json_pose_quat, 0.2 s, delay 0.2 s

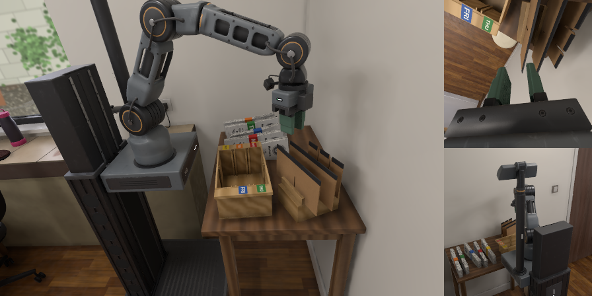R 530 -138 319, 0 0 -100, 74 67 0, 28. Base. Camera 437 -743 606, -15 86 -49, 99 10 -12
{"arm": {"position": [0.530, -0.138, 0.319], "rotation": [0.001, -0.404, -0.915, 0.002], "gripper": 0.028}, "base": [0.000, 0.000, 0.000]}

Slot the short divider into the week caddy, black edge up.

{"arm": {"position": [0.615, -0.086, 0.253], "rotation": [0.001, -0.547, -0.837, 0.000]}}
